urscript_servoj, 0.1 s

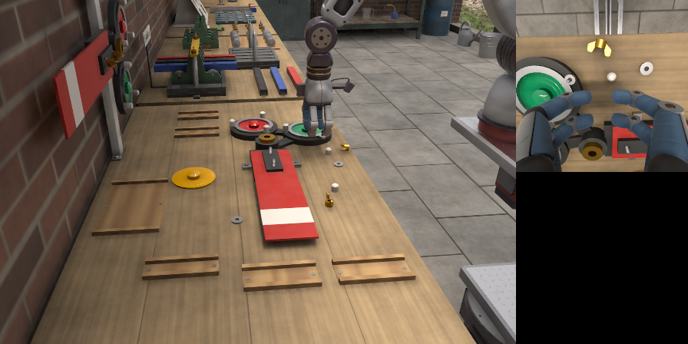R joints 8 32 115 0 33 -99, 776 -69 55, -1 0 -100, 0 100 0, 25, tips 18 -20 131, 18 20 130, -18 21 130, -18 -20 131. Torso joints 404. Base. Camera 1018 1017 522, -7 -88 -47, -100 9 -1
servoj([0.1408, 0.5661, 2.0019, 0.0047, 0.5804, -1.7198])
rq_move(205)
set_thumb([0.018, -0.020, 0.131])
set_index([0.018, 0.020, 0.130])
set_middle([-0.018, 0.021, 0.130])
set_ring([-0.018, -0.020, 0.131])
set_torso([0.404])
set_base([0.000, 0.000, 0.0000])

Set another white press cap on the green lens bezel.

servoj([0.1129, 0.5851, 2.0491, 0.0125, 0.5173, -1.6989])
set_index([0.018, 0.020, 0.131])
set_middle([-0.018, 0.020, 0.130])
set_ring([-0.018, -0.020, 0.130])
